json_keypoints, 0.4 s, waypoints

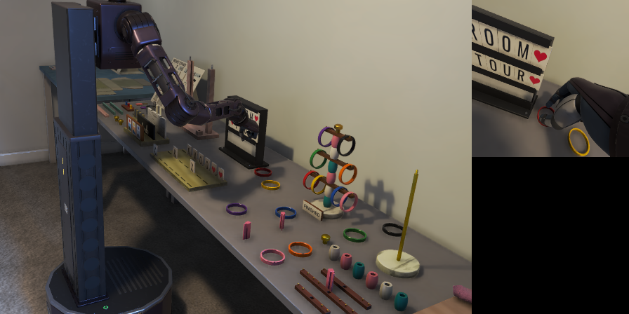R 502 -200 140, 11 37 -92, 99 -13 6, 7, tips 13 25 105, 13 53 106, 5 36 62, -8 34 55, -18 33 50. Base. Camera -499 -1739 738, 49 80 -35, 86 -51 6
{"arm": {"points": [488.8, -244.5, 251.4, 488.1, -198.7, 139.7, 514.9, -202.3, 141.3], "thumb": [13.0, 25.1, 104.6], "index": [13.3, 53.3, 105.5], "middle": [5.3, 36.3, 62.2], "ring": [-8.0, 34.0, 54.7], "little": [-18.0, 33.0, 49.6]}, "base": [0.0, 0.0, 0.000]}

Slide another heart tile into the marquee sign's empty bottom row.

{"arm": {"points": [362.2, -244.8, 194.2, 353.3, -202.8, 81.3, 380.1, -205.3, 81.5], "thumb": [13.0, 25.3, 104.5], "index": [13.3, 53.7, 105.0], "middle": [5.2, 36.4, 62.4], "ring": [-8.1, 34.1, 54.8], "little": [-18.0, 33.1, 49.6]}}
